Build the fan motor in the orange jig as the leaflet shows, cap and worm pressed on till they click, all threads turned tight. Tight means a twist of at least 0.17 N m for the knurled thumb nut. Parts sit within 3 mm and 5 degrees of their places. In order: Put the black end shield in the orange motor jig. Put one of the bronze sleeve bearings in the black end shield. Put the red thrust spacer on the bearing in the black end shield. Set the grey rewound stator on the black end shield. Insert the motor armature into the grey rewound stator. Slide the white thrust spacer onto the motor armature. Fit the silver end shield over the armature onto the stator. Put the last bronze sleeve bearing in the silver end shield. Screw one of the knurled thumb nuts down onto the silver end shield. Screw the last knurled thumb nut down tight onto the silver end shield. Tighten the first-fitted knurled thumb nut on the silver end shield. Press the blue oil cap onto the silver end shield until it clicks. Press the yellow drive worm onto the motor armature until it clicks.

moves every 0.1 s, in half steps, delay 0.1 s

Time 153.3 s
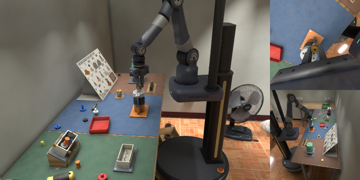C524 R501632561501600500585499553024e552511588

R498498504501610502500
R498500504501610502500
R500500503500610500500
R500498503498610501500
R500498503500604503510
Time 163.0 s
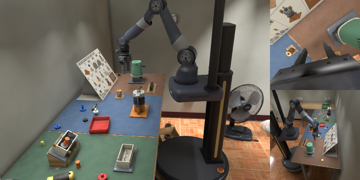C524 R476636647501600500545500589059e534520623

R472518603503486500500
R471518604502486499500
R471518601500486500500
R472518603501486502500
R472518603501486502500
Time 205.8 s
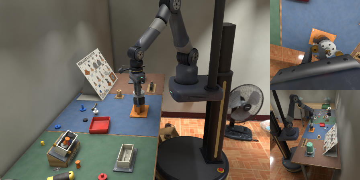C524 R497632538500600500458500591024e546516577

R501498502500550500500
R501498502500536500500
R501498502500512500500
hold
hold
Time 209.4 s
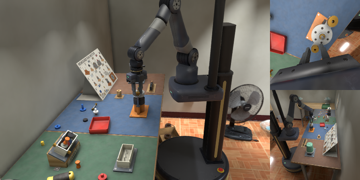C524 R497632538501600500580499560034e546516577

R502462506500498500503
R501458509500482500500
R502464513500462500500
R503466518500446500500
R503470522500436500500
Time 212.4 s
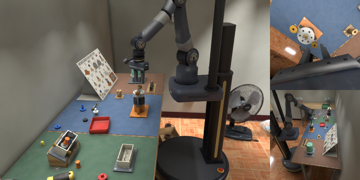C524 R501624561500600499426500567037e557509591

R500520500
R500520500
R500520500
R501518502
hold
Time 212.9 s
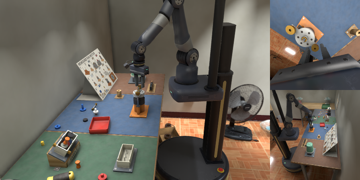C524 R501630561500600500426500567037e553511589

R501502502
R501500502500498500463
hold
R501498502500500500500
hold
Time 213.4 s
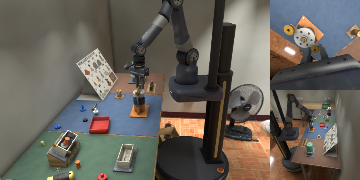C524 R501632561500600500425500567030e552511588

hold
hold
R501498502500516500500
R501498502500530500500
R501498502500522500500
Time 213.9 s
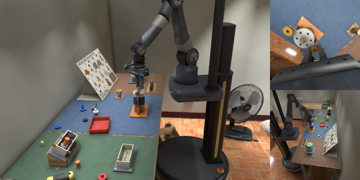C524 R501632561500600500431500572024e552511588

hold
hold
R501498502500518500500
R501498502500534500500
R500498500500524500500
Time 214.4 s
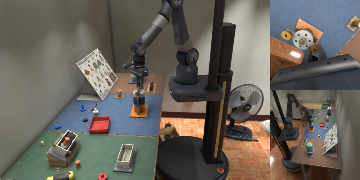C524 R501632561500600500439500580024e552511588

hold
hold
R501498502498532501500
R501498502498558501500
R501498502500544500500
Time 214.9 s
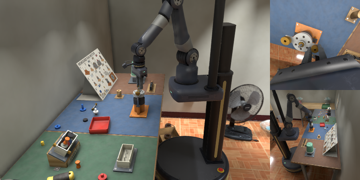C524 R501632561500600500462500592023e552511588

hold
hold
hold
R501498502500532500500
R501498502500558500500
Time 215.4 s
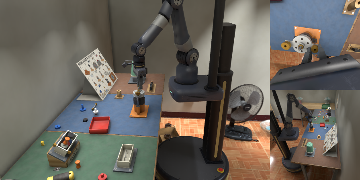C524 R501632561500600500473500596023e552511588

R501498502500544500500
hold
hold
hold
R501498502500502500511
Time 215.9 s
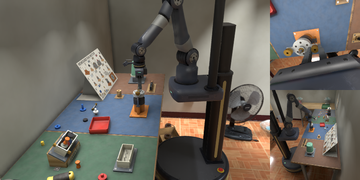C524 R501632561500600500501500600023e552511588

hold
hold
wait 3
R501484502
R501468502
R501456502
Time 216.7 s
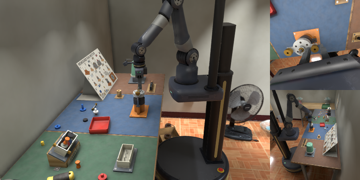C524 R501632561500600500501500600034e553511589

R500454503
R500462503
R501476502
R501490502
R500496500
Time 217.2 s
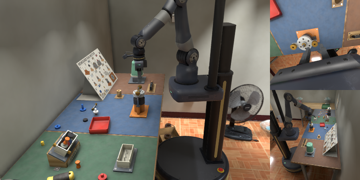C524 R501621561500600500501500600034e559508592

hold
hold
hold
B501504500
B502511500
B503519500
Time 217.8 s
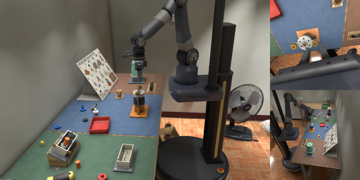C524 R501620561500600500501500600034e559508592

B505526500
B506533500
B507540500
B508546500
B510551500
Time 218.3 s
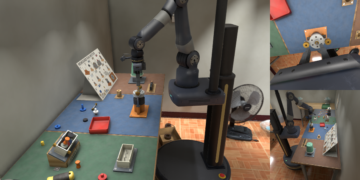C524 R499620547500600500501500600034e556508576

B511556500
B511560500
B511564500
B512566500
B513569500
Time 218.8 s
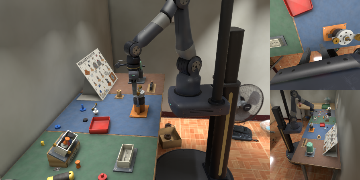C524 R493620513500600500501500600034e551508544

B513570500
B513569500
B512568500
B512567500
B512564500
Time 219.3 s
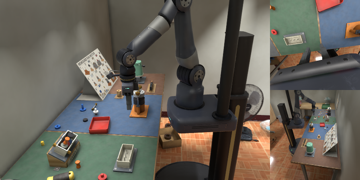C524 R487620475500600500501500600034e545508506

B511559500
B510556500
B510552500
B509546500
B507539500
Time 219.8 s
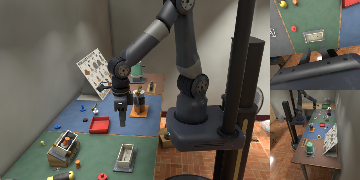C524 R481620442500600500501500600034e539508474

B506533500
B504525500
B503518500
B502511500
hold
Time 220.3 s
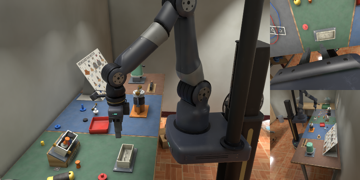C524 R479620426500600500501500600034e537508457

hold
hold
hold
R483504517500500500530
R465510537
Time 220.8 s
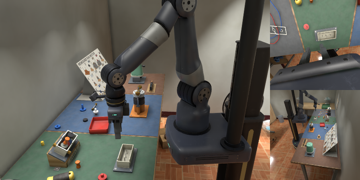C524 R479620425500600500501500600034e537508456

R444516556500502503500
R431518568499504506500
R425520575500504507500
R424522576502502506500
R424520576502504506500
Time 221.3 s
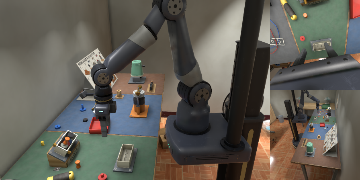C524 R463625440497600500504501600064e527511458

R424520576500504507500
R424520576500504507500
R425520575503504508500
R424520576503504508500
R423520574500502507500
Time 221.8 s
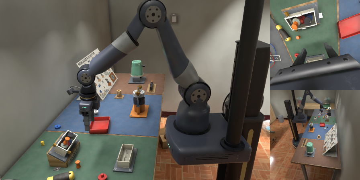C524 R442631460492600500507500600064e512518464

R424520573500502507500
R425520575502504506500
R425520575502504506500
R424520576501504509500
R424520573501504509500
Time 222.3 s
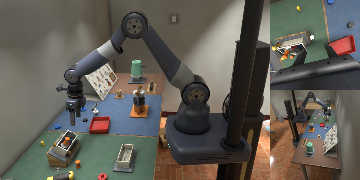C524 R421637481487599501510500600064e497528473

R426520572500504507500
R426520572500504507500
R425520575502504506500
R427526573503504508500
R431534568501502509500
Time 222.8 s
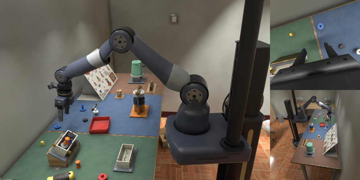C524 R400643501481598502514500599064e484545484

R443548558500502507500
R457558543501504504500
R475550523
R490534507
R500516500
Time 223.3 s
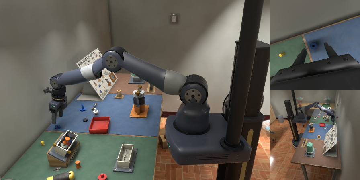C524 R386656515477597503516500599064e475566491

R502504499501500502500
hold
hold
hold
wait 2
R503496498
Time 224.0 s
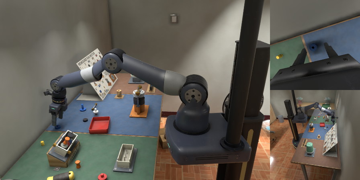C524 R385658515476597504516500599064e474567491

hold
R502498499
hold
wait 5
R503514493500500500486
R504530485
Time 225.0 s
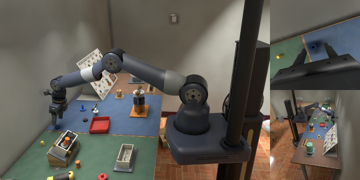C524 R385658515476597504516500599064e474567491

R505532487
R503522493
R502512499
hold
hold
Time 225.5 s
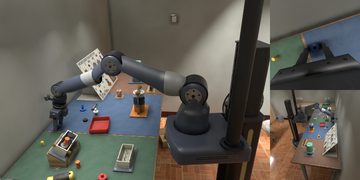C524 R386665513476597504516500599050e473570490

R502498499500500500460
R502498499500500500460
R502498499500500500460
R503498500500500500465
hold
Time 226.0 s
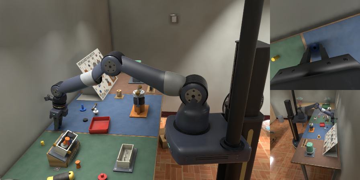C524 R386665512476597504516500599029e473570490

hold
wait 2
R506476501
R513452505498502501500
R536434513498508501500
R562432522500514500500
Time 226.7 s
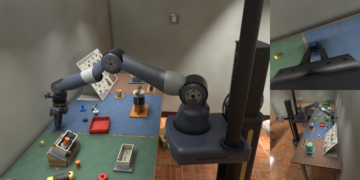C524 R387660513476597504517500599029e474565490

R581438528500518500500
R591454531500520500500
R595464531502520499500
R596468532500518497500
R597470534499518498500
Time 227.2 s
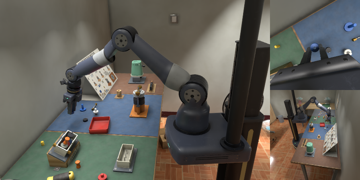C524 R406646520476597507531500595029e489541492

R599470536500520500500
R599470533500520500500
R596470532499518498500
R597470534499518498500
R599470536502520499500
